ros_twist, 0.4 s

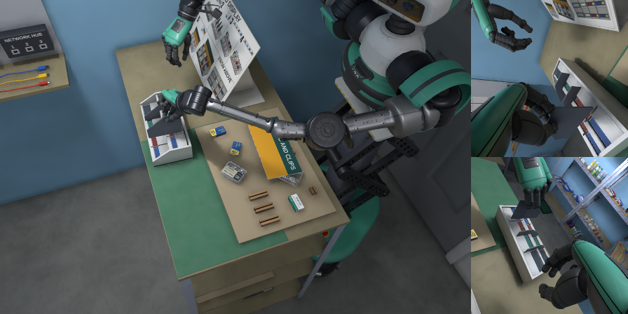R 570 -320 1049, 1 1 -100, 85 53 1, 17, tips 15 31 124, 23 63 125, 7 63 125, -10 40 66, -21 38 59. L 668 -117 1015, 52 -8 -85, 13 99 -2, 0, tips 15 -40 123, 24 -54 124, 6 -53 125, -10 -43 56, -22 -42 51. Base. Camera 756 675 1926, -21 -53 -82, -94 34 3

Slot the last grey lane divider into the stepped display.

right_twist: {linear: {x: 0.000, y: 0.000, z: 0.000}, angular: {x: 0.00, y: 0.00, z: 0.00}}
right_gripper: {position: 0.018}
right_thumb: {thumb_x: 0.000, thumb_y: 0.000, thumb_z: 0.000}
right_index: {index_x: 0.000, index_y: 0.000, index_z: 0.000}
right_middle: {middle_x: 0.000, middle_y: 0.000, middle_z: 0.000}
right_ring: {ring_x: 0.000, ring_y: 0.000, ring_z: 0.000}
right_little: {little_x: 0.000, little_y: 0.000, little_z: 0.000}
left_twist: {linear: {x: 0.003, y: -0.001, z: -0.015}, angular: {x: 0.00, y: -0.03, z: 0.03}}
left_gripper: {position: 0.000}
left_thumb: {thumb_x: 0.000, thumb_y: 0.000, thumb_z: 0.000}
left_index: {index_x: 0.000, index_y: 0.000, index_z: 0.000}
left_middle: {middle_x: 0.000, middle_y: 0.000, middle_z: 0.000}
left_ring: {ring_x: 0.000, ring_y: 0.000, ring_z: 0.000}
left_little: {little_x: 0.000, little_y: 0.000, little_z: 0.000}
cmd_vel: {linear: {x: 0.000, y: 0.000}, angular: {z: 0.000}}
